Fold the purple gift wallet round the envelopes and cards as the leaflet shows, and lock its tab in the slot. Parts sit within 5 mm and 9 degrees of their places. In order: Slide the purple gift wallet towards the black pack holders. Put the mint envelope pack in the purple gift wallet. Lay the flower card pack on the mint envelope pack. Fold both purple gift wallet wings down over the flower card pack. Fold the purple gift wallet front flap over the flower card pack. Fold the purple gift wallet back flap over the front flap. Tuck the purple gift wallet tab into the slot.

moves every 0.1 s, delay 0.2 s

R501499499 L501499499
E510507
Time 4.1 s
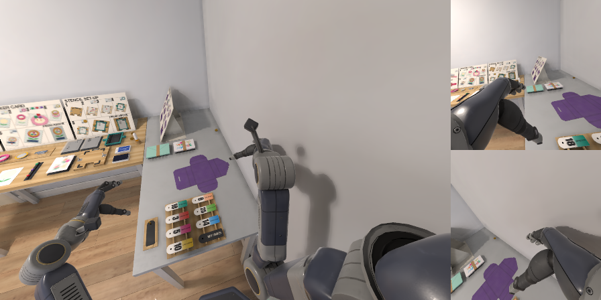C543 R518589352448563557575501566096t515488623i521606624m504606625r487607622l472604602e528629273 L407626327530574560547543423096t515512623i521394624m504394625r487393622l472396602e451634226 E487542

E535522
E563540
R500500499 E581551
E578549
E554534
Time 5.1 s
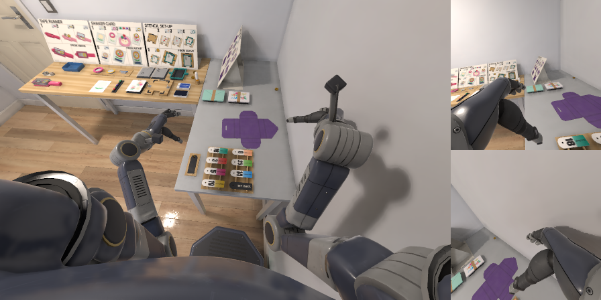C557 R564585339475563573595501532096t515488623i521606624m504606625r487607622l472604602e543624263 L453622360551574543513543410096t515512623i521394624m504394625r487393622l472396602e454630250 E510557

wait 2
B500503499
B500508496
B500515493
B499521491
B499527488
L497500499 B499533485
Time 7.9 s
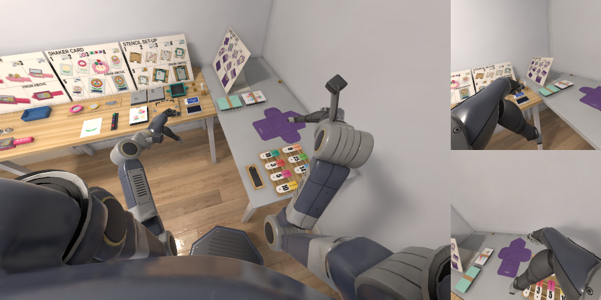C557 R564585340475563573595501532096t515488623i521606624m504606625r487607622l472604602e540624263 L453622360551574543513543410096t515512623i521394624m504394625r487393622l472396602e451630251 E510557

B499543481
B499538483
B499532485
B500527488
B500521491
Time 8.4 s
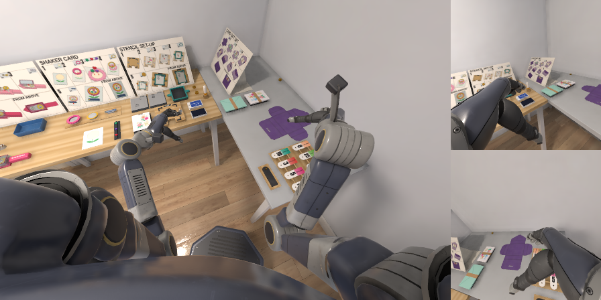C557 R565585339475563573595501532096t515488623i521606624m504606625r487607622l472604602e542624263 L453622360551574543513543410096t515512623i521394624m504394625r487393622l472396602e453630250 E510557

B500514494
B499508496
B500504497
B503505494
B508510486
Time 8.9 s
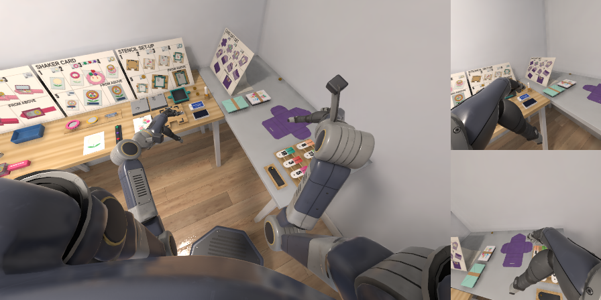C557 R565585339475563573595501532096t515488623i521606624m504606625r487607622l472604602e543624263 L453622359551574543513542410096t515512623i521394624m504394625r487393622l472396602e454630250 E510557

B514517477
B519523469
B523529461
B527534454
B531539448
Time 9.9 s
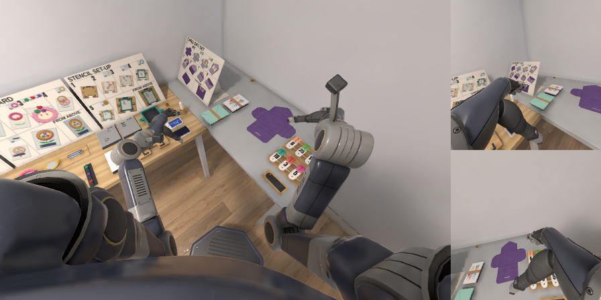C557 R564585340475563573595501532096t515488623i521606624m504606625r487607622l472604602e541624265 L453622360551574543513543411096t515512623i521394624m504394625r487393622l472396602e452630255 E510557

B544553427
B544553426
B544552427
B544551429
B542549432
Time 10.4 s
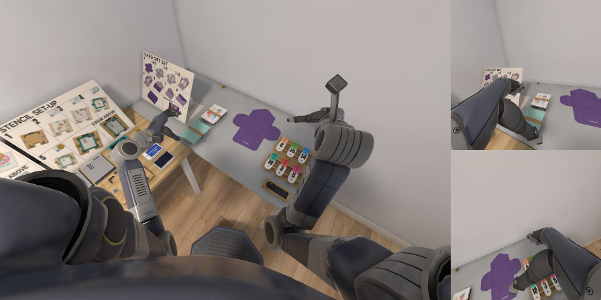C557 R564585340475563573595501532096t515488623i521606624m504606625r487607622l472604602e542624265 L453622360551574543513543410096t515512623i521394624m504394625r487393622l472396602e452630254 E510557

B539547436
B535544440
B532540446
B529535452
B524530459
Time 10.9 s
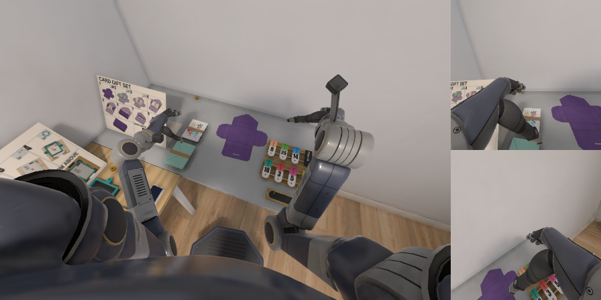C557 R565585339475563573595501532096t515488623i521606624m504606625r487607622l472604602e542624264 L453622359551575543513542410096t515512623i521394624m504394625r487393622l472396602e453630252 E510557

B519525466
B515519474
B510513482
B505507491
hold
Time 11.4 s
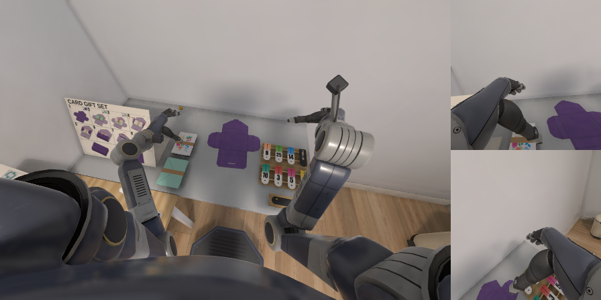C557 R565585339475563573595501532096t515488623i521606624m504606625r487607622l472604602e543624262 L453622359551574543513542410096t515512623i521394624m504394625r487393622l472396602e454630250 E510557

hold
hold
hold
hold
hold
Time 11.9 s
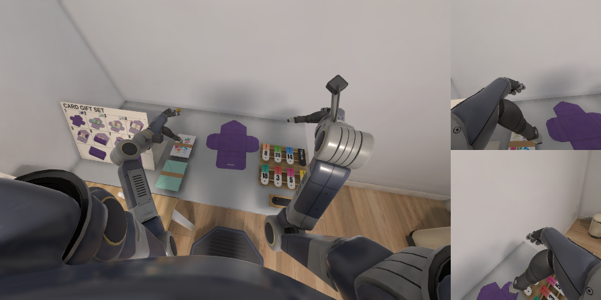C557 R564585339475563573595501532096t515488623i521606624m504606625r487607622l472604602e542624263 L453622360551574543513543411096t515512623i521394624m504394625r487393622l472396602e453630250 E510557

hold
hold
hold
R500504499e500504500 L500504499e500504501
R500511499e500511500 L500511499e500511501
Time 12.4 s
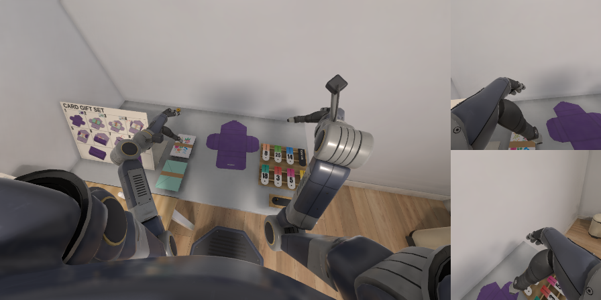C557 R564585339475563573595501532096t515488623i521606624m504606625r487607622l472604602e543624263 L453622360551574543513543410096t515512623i521394624m504394625r487393622l472396602e454630250 E510557

R500518499e500518499 L500518499e500518500
R500523499e502522496 L500523499e500520499
R500525499e502523494 L500524499e501520499
R501522499e501521498 L501521499e500520500
R501519499e500520501 L500520499e500520501
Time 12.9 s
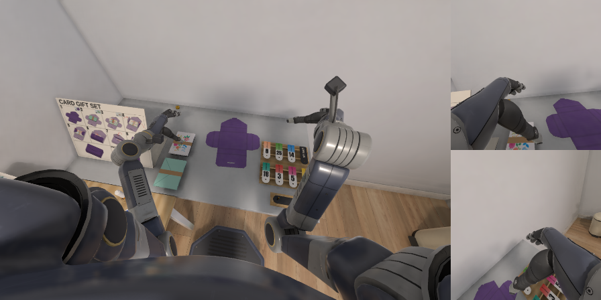C557 R564586339475563573595501532096t515488623i521606624m504606625r487607622l472604602e543626261 L453623360551574543513543410096t515512623i521394624m504394625r487393622l472396602e454631249 E510557

R500519499e500520501 L500519499e500520501
R500519499e499520501 L500519499e499520501
R500519498e499520501 L500519499e499520501
R500518498e499519503 L501517499e499520501
R500513499e498517509 L500513499e498520504
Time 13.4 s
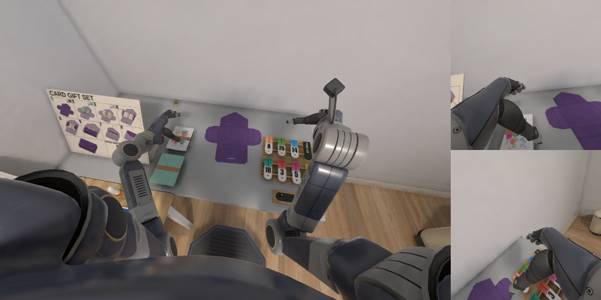C557 R564587340475563573595501532096t515488623i521606624m504606625r487607622l472604602e543626261 L453623360551574543513543410096t515512623i521394624m504394625r487393622l472396602e454631249 E510557

R500506499e498509508
Re499502502
hold
hold
hold
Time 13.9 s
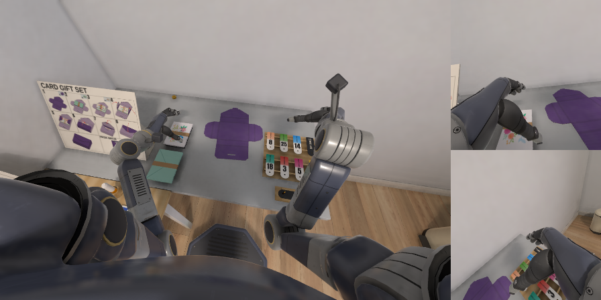C557 R564585339475563573595501532096t515488623i521606624m504606625r487607622l472604602e543624263 L453621360551574543513543410096t515512623i521394624m504394625r487393622l472396602e453630250 E510557

hold
Rt500497499i500504498m500501499
Rt499490495i500512494m500508496r500504498l500502499
Rt499483490i500519488m500516490r500508495l499507495
R501499499t502480486i500520486m500517488r500518488l499513490
Rt500485488i500515487m500516488r500519486l499515487
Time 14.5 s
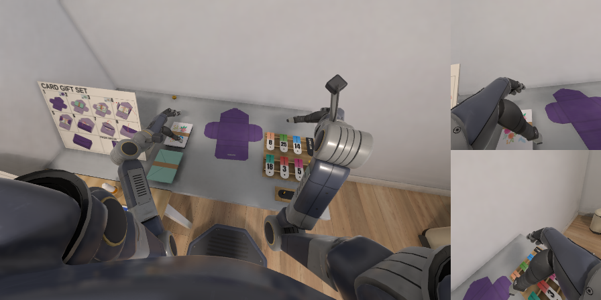C557 R564585339475563573595501532096t514482620i521610622m504611623r487609621l472605602e543624263 L453622360551574543513543410096t515512623i521394624m504394625r487393622l472396602e453630250 E510557

Rt501492493m500510492l498515486
Rt498497496m500506495r500508493
hold
Rt500499499l499503496
Lt500503499i500496498m500499499
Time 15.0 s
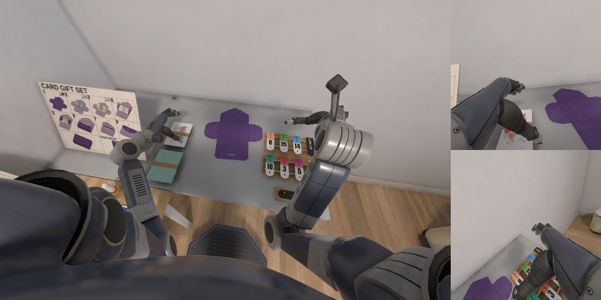C557 R564585340475563573595501532096t515464607i521630607m504630609r487630605l470623586e543624263 L453622360551574543513543410096t515512623i521394624m504394625r487393622l472396602e453630250 E510557

Rt501500500 Lt499510495i500489494m500492496r500496498l500498499
Lt499517490i500483489m500488492r500492495l499493495
Lt501519486i500478484m500481486r500483489l499487490
Rl500501498 Lt502515488m500486489r500481486l499485487
Lt501509492m500490492l498485486
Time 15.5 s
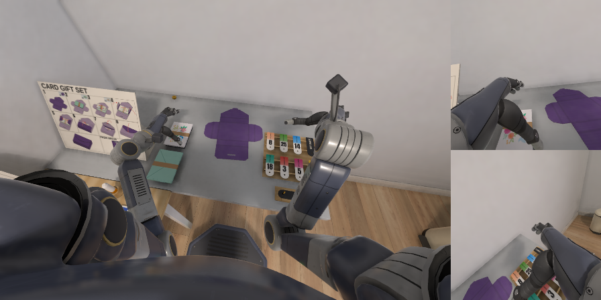C557 R564585340475563573595501532096t515464606i521630607m504631608r487631604l469624585e543624263 L453622360551574543513543410096t515528614i521379615m504382617r487385617l471390598e453630250 E510557

Lt498504497i500497497m500494496
Lt499501499r500497497
R499500499 Lt500497502i500504503m500503503r500503503l502504504
R495505503499497498500 L499501497498497500500t501490508i500509508m500505504r500505504l502505505
R491512508497494496500 L497503494496493500500t500490508i500505505m500505504l501505505
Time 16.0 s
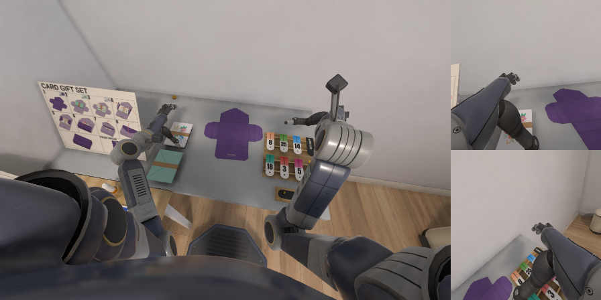C557 R564585340475563573595501532096t515464606i521630607m504631608r487631604l470623586e543624263 L453622360551574543513543410096t515536607i521371608m504371609r487371606l470378587e453630250 E510557

R486519513495491494500 L496504491495489501500t500497503i500505504m500505504r500505504l500501501
R481523516494488492500 L495505488493487501500t500499500i500504502m500504504r500504504
R478526518494487491500 L494506487492485501500m500504503r500504503
R477527520493487491500 L494507488492484501500t500498501
R477527520493487491500 L493507488492484501500
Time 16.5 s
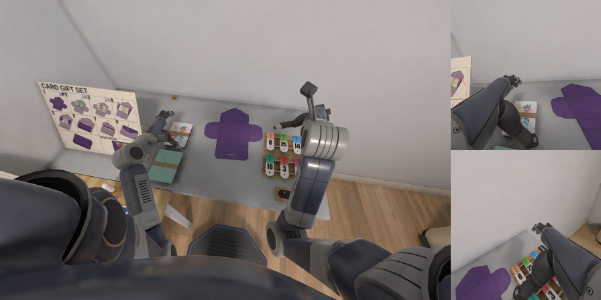C557 R555596347471573562587494549096t515464606i521630607m504631608r487631604l470623586e544626259 L450625355541580544532532411096t515528613i521380615m504379616r487378613l472384594e456629243 E510557

R477527520494486491500 L493507488492485501500
R476528520493486491500 L494507488491485501500i500499500
R477528520493487491500 L493506488491484501500t500496502i500503502m500503501
R477527520494487491500 L493506488491484501500t499500500i500499500m501500500
R477527520494487491500 L493507488492484501500t500494503i500503501m500502501
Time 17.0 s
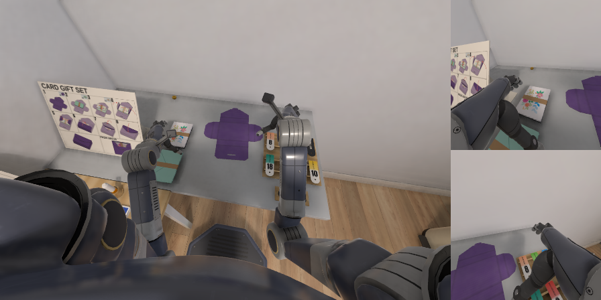C557 R542612358471586543570488571096t515464606i521630607m504631608r487631604l470623586e544626260 L445629349527587541558519421096t515526615i521381616m504380617r487380613l472384593e456628239 E510557

R476527520493487491500 L493507488492484501500t500501500i500499500m500499500
R476528520493487491500 L493507488491485501500
R477528520494486491500 L493506488491485501500
R477528520494486491500 L493507488491484501500t500502499
R477527520493487491500 L493507489491484501500
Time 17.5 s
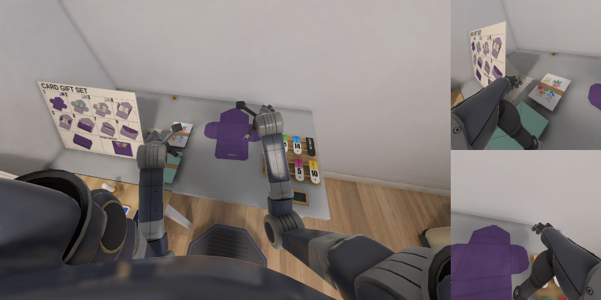C557 R529629369479595524546488588096t515464606i521630607m504631608r487631604l470623586e543623267 L441633342514594532579509439096t515525616i521381616m504381617r487380613l472384593e454629241 E510557

R476527520493487491500 L493506489492485501500
R476527520494487491500 L492507489492485501500
R476527519494487491500 L493507489491484501500
R478527519494487491500 L494506489491485501500
R480526517495488492500 L494505489492486501500
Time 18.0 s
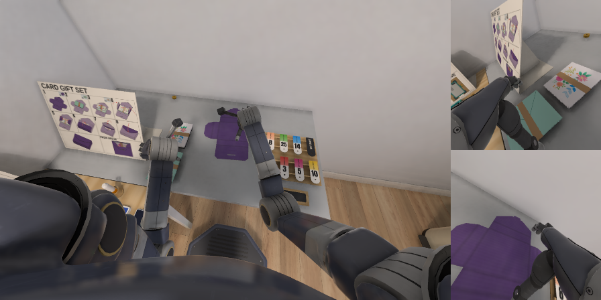C557 R516645380493600507520495598096t515464606i521630607m504631608r487631604l470623586e539615278 L436637335505598520594503465096t515526615i521381616m504381617r487380613l472384593e451630249 E510557

R487521510497493495500 L495504492494489500500
R495516503 L497503494496493500500
R500509500 L499501496498496500500
R501503499501500501500
hold
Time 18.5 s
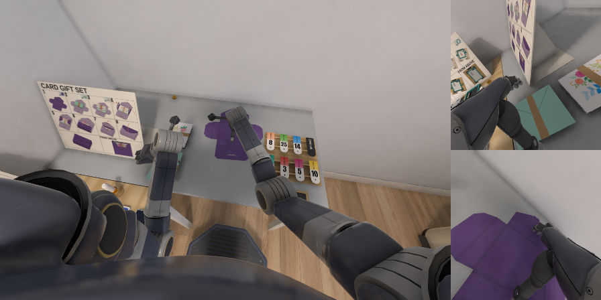C557 R510656385501600500509500600096t515464606i521630607m504631608r487631604l470623586e537609285 L434640331501599511599501483096t515526615i521381616m504381617r487380613l472384593e450630255 E510557

L500500499
hold
hold
R501498498
L501499498
hold
